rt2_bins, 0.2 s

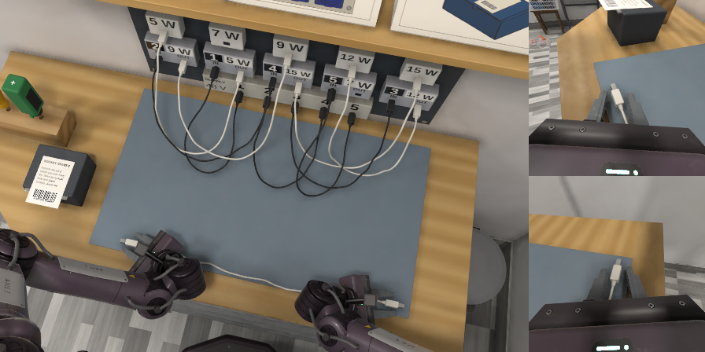R 356 -307 21, 22 -79 -57, -96 -27 0, 30. L 366 275 21, 31 76 -57, 92 -38 0, 32. Base. Camera 149 -68 1202, 35 7 -93, 21 -98 0

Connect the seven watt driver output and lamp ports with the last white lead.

0 128 128 128 127 128 128 255 128 128 128 128 128 129 255 128 128 128
